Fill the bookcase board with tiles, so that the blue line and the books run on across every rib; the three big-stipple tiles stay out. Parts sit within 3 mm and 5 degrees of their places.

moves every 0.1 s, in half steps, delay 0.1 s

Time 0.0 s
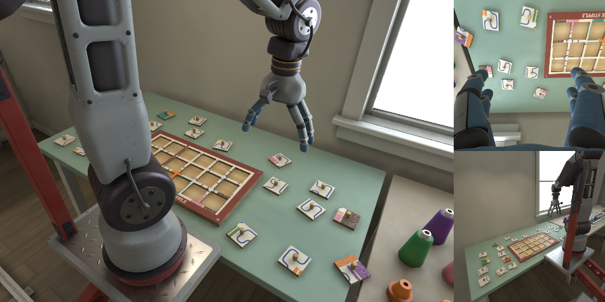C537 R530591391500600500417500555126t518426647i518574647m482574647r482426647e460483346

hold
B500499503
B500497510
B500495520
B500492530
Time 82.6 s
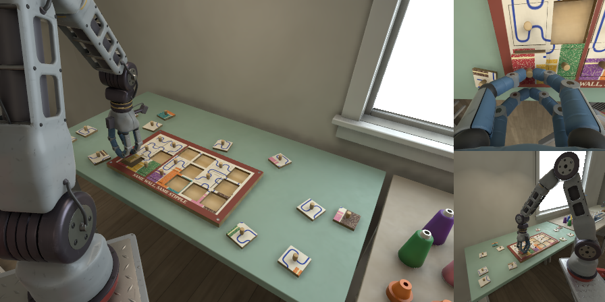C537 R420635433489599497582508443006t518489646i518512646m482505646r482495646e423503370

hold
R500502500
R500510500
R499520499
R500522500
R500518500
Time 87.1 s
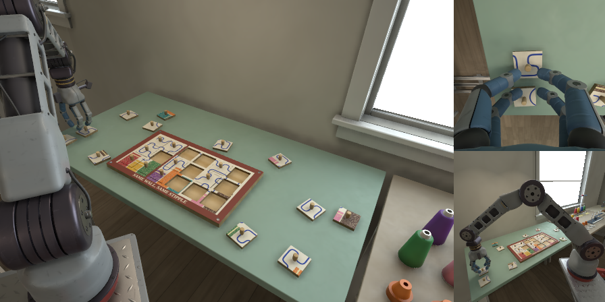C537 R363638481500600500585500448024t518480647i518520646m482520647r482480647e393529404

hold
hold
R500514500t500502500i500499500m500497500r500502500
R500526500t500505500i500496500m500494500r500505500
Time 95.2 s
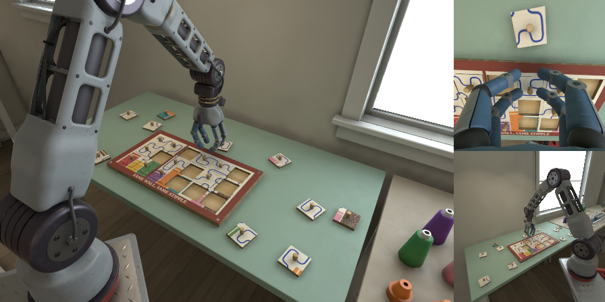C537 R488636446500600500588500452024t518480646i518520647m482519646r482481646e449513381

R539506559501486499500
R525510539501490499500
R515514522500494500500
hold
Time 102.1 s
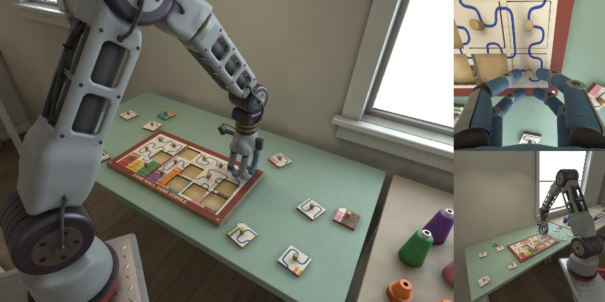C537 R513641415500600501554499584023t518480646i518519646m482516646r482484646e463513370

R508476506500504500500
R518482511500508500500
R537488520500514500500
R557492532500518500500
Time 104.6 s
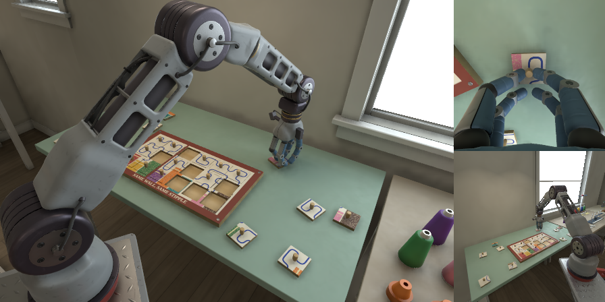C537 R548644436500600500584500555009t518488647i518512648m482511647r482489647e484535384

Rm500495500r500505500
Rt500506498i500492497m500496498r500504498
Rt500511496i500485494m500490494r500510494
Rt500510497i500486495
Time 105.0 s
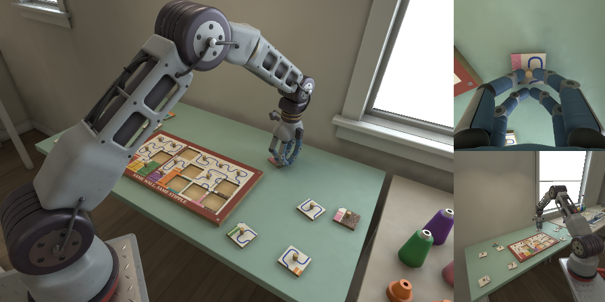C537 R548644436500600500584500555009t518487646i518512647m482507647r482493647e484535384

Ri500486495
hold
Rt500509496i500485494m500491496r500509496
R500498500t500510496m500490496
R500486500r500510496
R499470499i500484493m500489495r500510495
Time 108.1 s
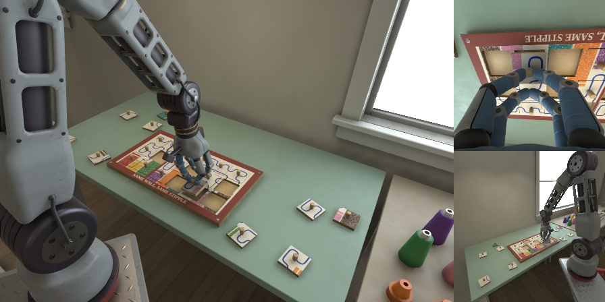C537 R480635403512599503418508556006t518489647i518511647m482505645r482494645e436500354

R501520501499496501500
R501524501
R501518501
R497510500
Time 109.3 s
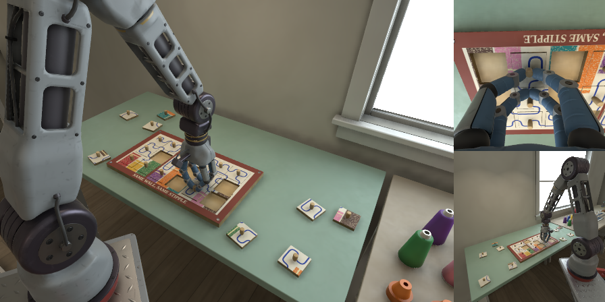C537 R480642404500600500416500555006t518489647i518511647m482505645r482494645e444503361

Ri502478490
Rt500511495i501483493m500488494r500513494
Rt500504499i500494498m500496498r500504498
R500498500t500499500i500501500m500501500r500499500
hold
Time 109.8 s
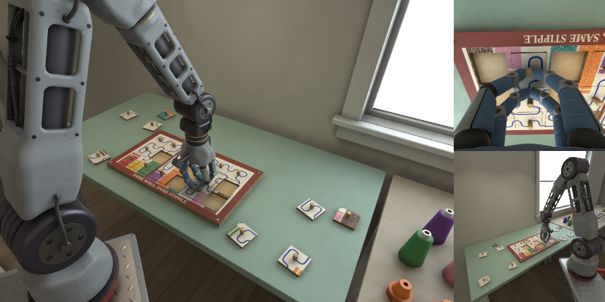C537 R480642404500600500416499555007t518488647i518512648m482506645r482494645e444503361

Rr500499500
Rt500499500i500500499m500501500
Rt500497500i500502500m500503500r500498500
R500496500t500493499i500507499m500509500r500492500
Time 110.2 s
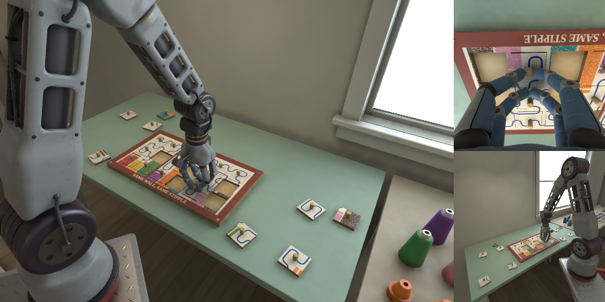C537 R480642404500600500416500555011t518487647i518513647m482507646r482492646e444503361

R500492500t500492500i500508500m500511501r500489501
R500484500t500495500i500506500r500490501
R501478499t500499500i500502500m500506501
R507476493
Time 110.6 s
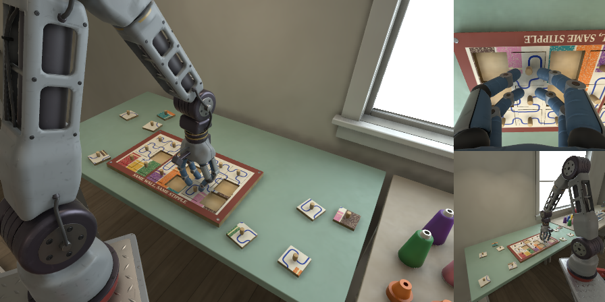C537 R480639404500600500416500555025t518479647i518520647m482517646r482482646e443503360

R516482485500502500500
R535488470m500501500r500499500
R553492454500504500500
R570496437500506500500
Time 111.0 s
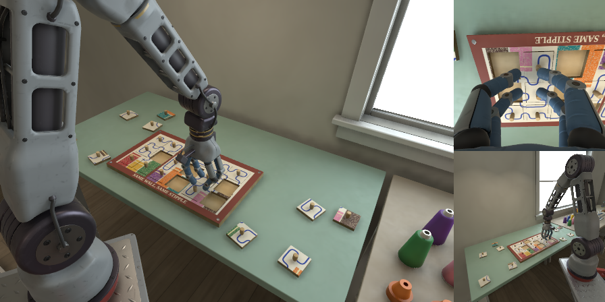C537 R486636400500600501417499556024t518480647i518520647m482519647r482480647e442501356

R581500425500508500500
R591500418500508500500
R594500416499508499500
R595500414499508499500
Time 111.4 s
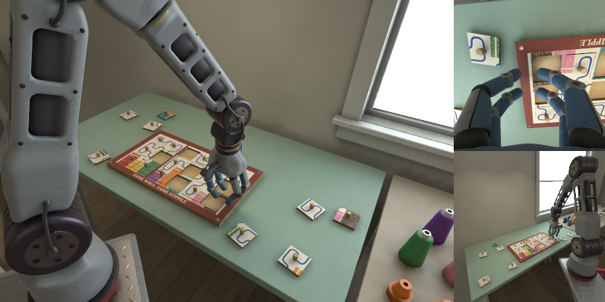C537 R503636384499600501420499560024t518480647i518520647m482520646r482480647e449502351

R595500414499508499500
R596500416499508499500
R596502416497506500500
R592502417497506500500
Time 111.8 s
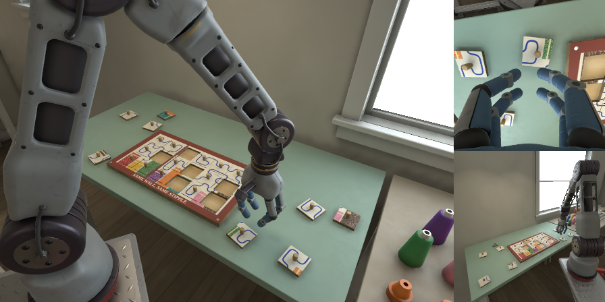C537 R522636367499600501424499564024t518480647i518520647m482520646r482480647e459505346

R586502423499508499500
R572502436
R556506451499504499500
R537512469
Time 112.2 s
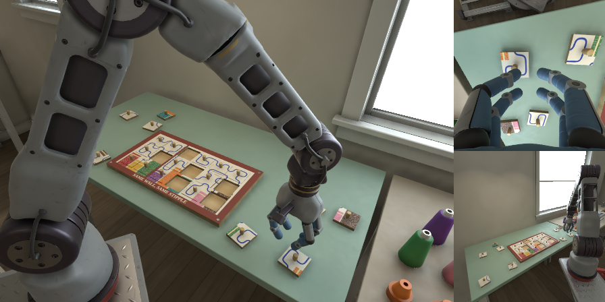C537 R539636352499600501426499567024t518480647i518520647m482520646r482480647e470509341

R519516482499502499500
R507512493
hold
hold
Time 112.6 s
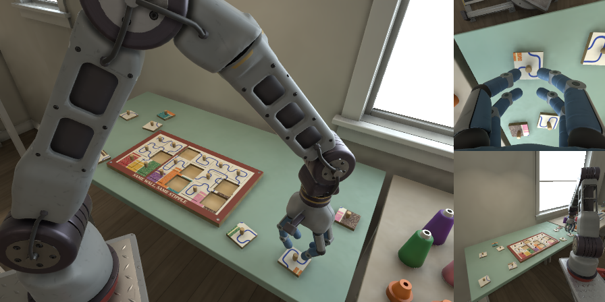C537 R543638349500600500427500568024t518480647i518520647m482520646r482480647e474511339

hold
hold
hold
R500500503
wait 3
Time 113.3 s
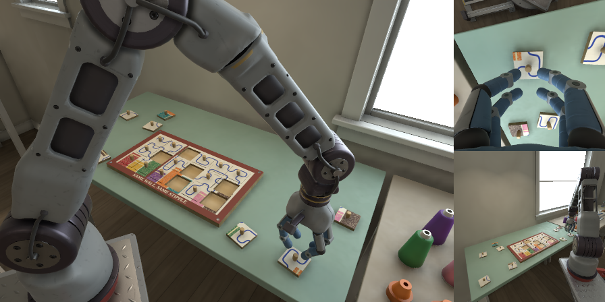C537 R543638349500600500427500568024t518480647i518520647m482520646r482480647e474511339

R501514499t500503500i500496500m500497500r500504500
R503526497t500505500i500494500m500495500r500505500
R503528497r500505500
R501520499t500505500i500494500m500495500r500505500
Rt500505500i500494500m500495500r500505500
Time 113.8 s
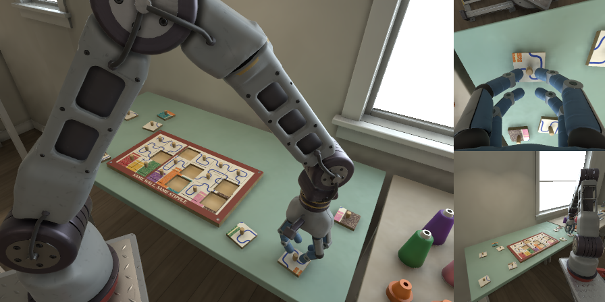C537 R543642349500600500427500568015t518484647i518516647m482516647r482484647e477513340

Rt500505500i500494500m500495500r500505500
R500500500t500501500i500498499m500495500r500505500
Rt500499500i500499499m500495500r500505500
Rm500495500r500505500
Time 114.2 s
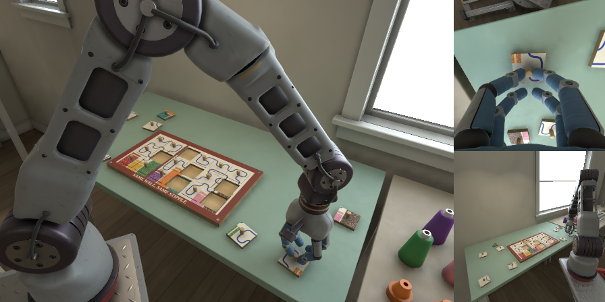C537 R543644349500600500427500568009t518487647i518512648m482511647r482489647e478514340

Rm500495500r500505500
Rt500505498i500494498m500496498r500504498
Rt500510496i500488495m500491495r500510495
Rt500508497i500490496m500493496r500508496
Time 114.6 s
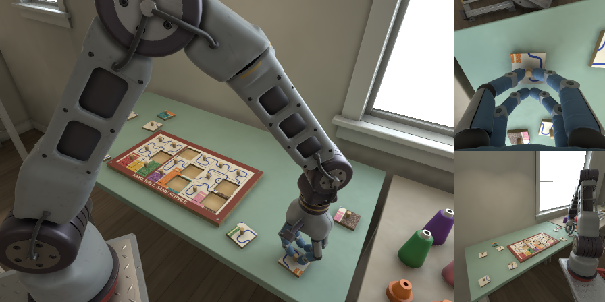C537 R543644349500600500427500568010t518486647i518512647m482507647r482493647e478514340

Ri500490496m500493496r500508496
Rt500507498i500489496m500492497
Rt500507497m500492496r500508496
R500498500t500508497i500488495m500491496
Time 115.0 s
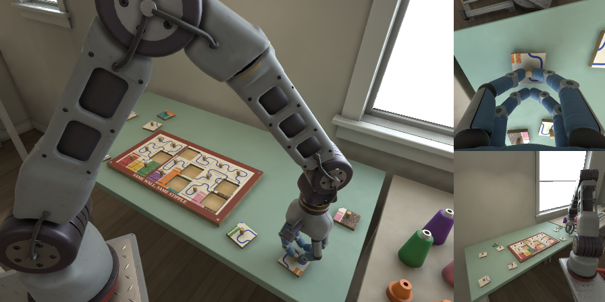C537 R543644349500600500427500568007t518488646i518511647m482506646r482494646e478514340

R500486500r500509496
R499470501
R493456507500504500500i500487495m500490496
R484452518500510500500t500509496m500490495r500510495
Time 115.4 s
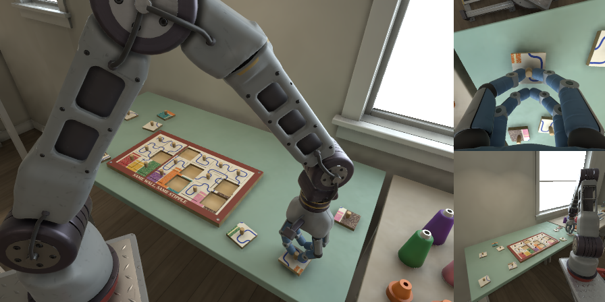C537 R543641349500600500427500568007t518488647i518511647m482506646r482494646e476512340

R470460536499520499500i500486494
R456472555500528497500m500489495r500511495
R441484571500538497500
R429494582500546497500t500510496i500485493r500511494
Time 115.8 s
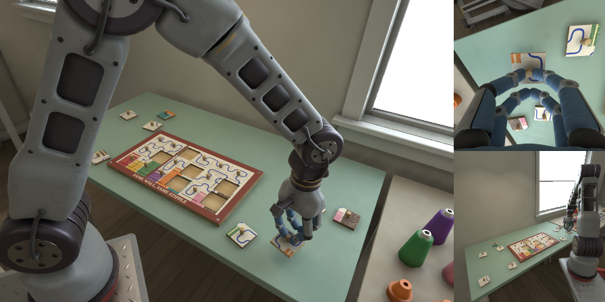C537 R537633355501600500436501577007t518488646i518511647m482506646r482494646e467508342

R419500592499552496500i500484493m500487494r500513494
R416500595499554496500t500512495i500482492m500486493r500515493
R414500596497554497500t500513494i500480491m500484492r500516492
R414500596497554497500t500514494i500480490m500483491r500517491
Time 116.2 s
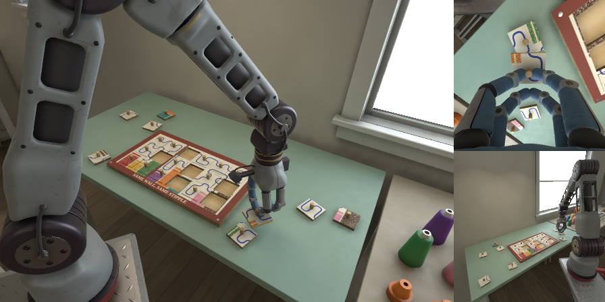C537 R521632373504600498467503594006t518488646i518511647m482506646r482495646e456504348

R412498596497556497500
R412498596497556497500
R412500596499554499500
R413500597499554499500
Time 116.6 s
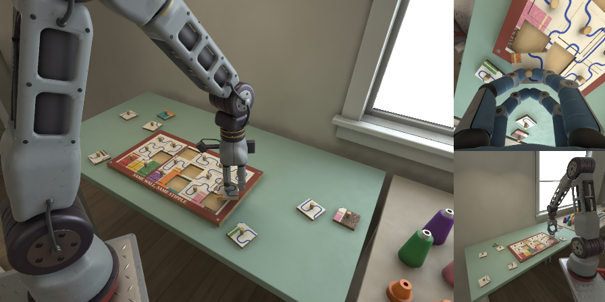C537 R503632393505600494505506600006t518489646i518511647m482506645r482495646e448503355

R414500593499554499500
R419500589496550498500
R432504574497542500500
R448508559499532501500
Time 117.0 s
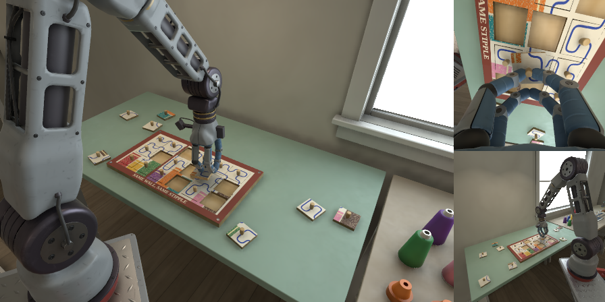C537 R485632412504599490540508591006t518489646i518511647m482506645r482495646e443503364

R468512536500522500500
R482518519500512500500
R493512507
hold
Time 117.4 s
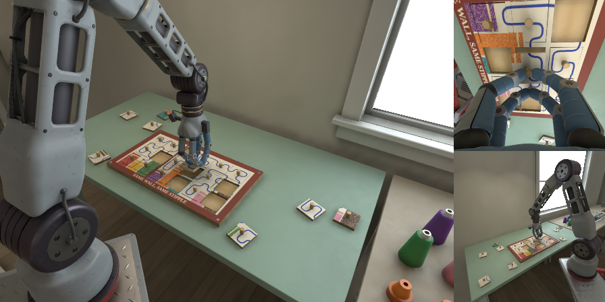C537 R477634420503599488555508583006t518489646i518511647m482506645r482495646e442505370

R500500500501500501500
hold
hold
R500512500
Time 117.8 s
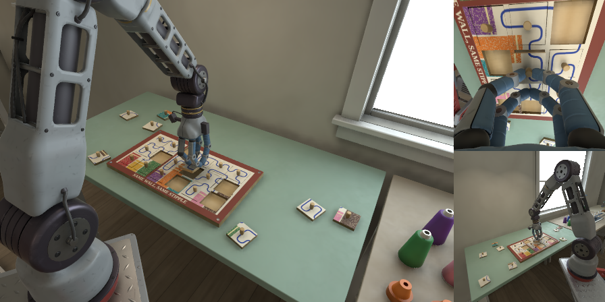C537 R477635421502599488556508583006t518489646i518511647m482506645r482495646e442506370

R500522500
R500524500
R500516500
R500510503
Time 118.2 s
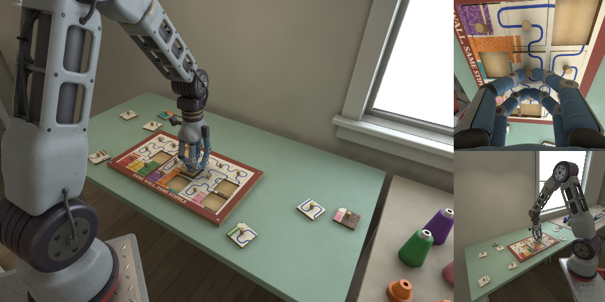C537 R477638421502599488556508583006t518489646i518511647m482506645r482495646e443507372

R500506503
R500508500507500502500
R502512496514500503500
R503512494517500503500
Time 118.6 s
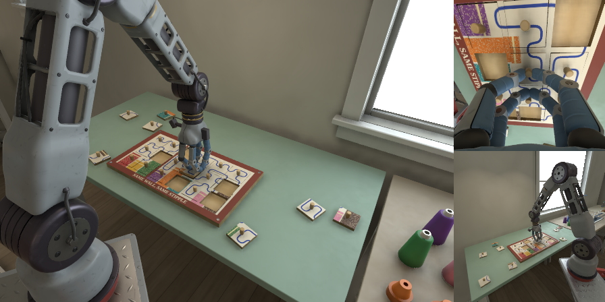C537 R477640421502599490555508583006t518488647i518510646m482506645r482495646e444507373

R502510496515500502500
R500504497
hold
R500502500
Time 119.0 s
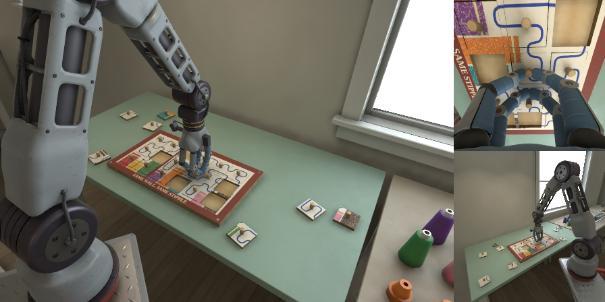C537 R477642420500600500555500583006t518488647i518510646m482506645r482495646e444506370

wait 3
R500500500t500507497i500490496m500491496r500509496
Rt499500500i500499500m500499500r500501500
Rt500499500i500501500m500501500r500499500
R500500500
Rt500499499i500501499m500501499r500499499
R500498500t500499500
R500496500t500495500i500505500m500505500r500495500
R500492500t500492500i500508500m500511501r500489501
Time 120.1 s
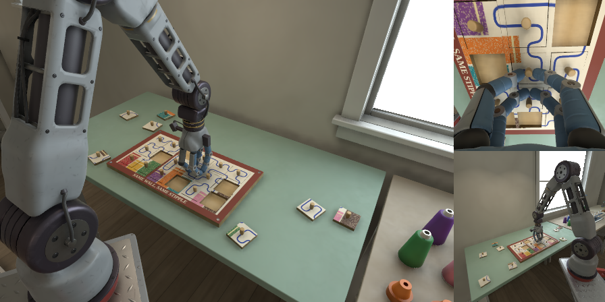C537 R477642420500600500555500583011t518486647i518513646m482508645r482493646e444506370

R500486500t500494500m500511501r500489501
R501478499t500498500i500504500r500491501
R506476492500502500500
R512480481
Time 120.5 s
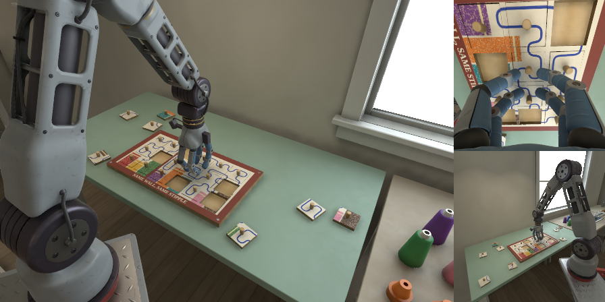C537 R477639420500600500555500583024t518479647i518520646m482518646r482482647e443505368

R523488460500504500500m500501500
R535492440500508500500
R547496418500510500500
R556498404500510500500
